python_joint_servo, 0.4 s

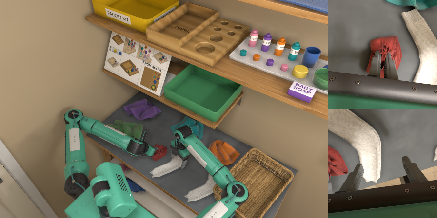R joints 88 14 -79 91 -81 100 -87, 535 33 86, -17 4 -98, -25 -97 0, 79. L joints 99 55 -105 135 -134 73 -95, 545 204 53, 66 -5 -75, -7 -100 1, 7. Torso joints 493. Base. Camera -156 -465 1362, 54 45 -71, 61 -79 -4
right.servo_j([1.540, 0.242, -1.375, 1.584, -1.420, 1.751, -1.520])
right.gripper.move(0.079)
left.servo_j([1.729, 0.965, -1.827, 2.349, -2.334, 1.278, -1.661])
left.gripper.move(0.007)
torso.move(0.493)
base.move(0.000, 0.000, 0.000)

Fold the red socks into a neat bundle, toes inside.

left.servo_j([1.718, 0.973, -1.831, 2.360, -2.370, 1.268, -1.656])
left.gripper.move(0.006)
